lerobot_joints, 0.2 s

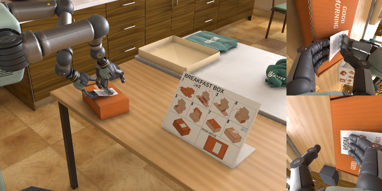R joints 97 -2 -123 82 -56 -13 -4, 606 35 119, 40 0 -91, -91 1 -40, 71, tips 0 -44 145, 23 44 146, 0 44 146, -23 44 146. L joints 93 -1 -129 117 -79 -54 37, 491 37 121, 71 -1 -71, 71 0 71, 28, tips 0 25 146, 23 -20 147, 0 -22 147, -23 -20 147. Torso joints 790. Base. Camera -99 -1433 1011, 44 74 -51, 86 -51 0
{"right_j1.pos": 96.7, "right_j2.pos": -1.8, "right_j3.pos": -122.6, "right_j4.pos": 82.3, "right_j5.pos": -56.3, "right_j6.pos": -13.0, "right_j7.pos": -4.4, "right_grip.pos": 56, "right_thumb_x.pos": 0.0, "right_thumb_y.pos": -44.5, "right_thumb_z.pos": 144.9, "right_index_x.pos": 23.0, "right_index_y.pos": 44.0, "right_index_z.pos": 146.1, "right_middle_x.pos": 0.0, "right_middle_y.pos": 44.1, "right_middle_z.pos": 146.0, "right_ring_x.pos": -23.0, "right_ring_y.pos": 44.2, "right_ring_z.pos": 146.0, "left_j1.pos": 93.3, "left_j2.pos": -0.8, "left_j3.pos": -128.7, "left_j4.pos": 116.8, "left_j5.pos": -78.8, "left_j6.pos": -53.6, "left_j7.pos": 37.0, "left_grip.pos": 23, "left_thumb_x.pos": 0.0, "left_thumb_y.pos": 24.5, "left_thumb_z.pos": 145.7, "left_index_x.pos": 23.0, "left_index_y.pos": -19.9, "left_index_z.pos": 146.8, "left_middle_x.pos": 0.0, "left_middle_y.pos": -21.6, "left_middle_z.pos": 147.0, "left_ring_x.pos": -23.0, "left_ring_y.pos": -20.0, "left_ring_z.pos": 146.5, "t1.pos": 790.3, "forward.pos": 0.0, "left.pos": 0.0, "turn_left.pos": 0.0}

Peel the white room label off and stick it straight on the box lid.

{"right_j1.pos": 95.6, "right_j2.pos": -2.2, "right_j3.pos": -123.7, "right_j4.pos": 82.0, "right_j5.pos": -55.2, "right_j6.pos": -15.2, "right_j7.pos": -4.3, "right_grip.pos": 59, "right_thumb_x.pos": 0.0, "right_thumb_y.pos": -44.8, "right_thumb_z.pos": 144.9, "right_index_x.pos": 23.0, "right_index_y.pos": 47.5, "right_index_z.pos": 146.8, "right_middle_x.pos": 0.0, "right_middle_y.pos": 46.6, "right_middle_z.pos": 146.8, "right_ring_x.pos": -23.0, "right_ring_y.pos": 45.5, "right_ring_z.pos": 147.0, "left_j1.pos": 94.4, "left_j2.pos": -4.0, "left_j3.pos": -130.7, "left_j4.pos": 119.1, "left_j5.pos": -81.2, "left_j6.pos": -52.3, "left_j7.pos": 43.9, "left_grip.pos": 22, "left_thumb_x.pos": 0.0, "left_thumb_y.pos": 23.8, "left_thumb_z.pos": 145.6, "left_index_x.pos": 23.0, "left_index_y.pos": -19.3, "left_index_z.pos": 147.0, "left_middle_x.pos": 0.0, "left_middle_y.pos": -20.8, "left_middle_z.pos": 146.9, "left_ring_x.pos": -23.0, "left_ring_y.pos": -19.3, "left_ring_z.pos": 146.6, "t1.pos": 793.3, "forward.pos": 0.1, "left.pos": 0.0, "turn_left.pos": 0.0}
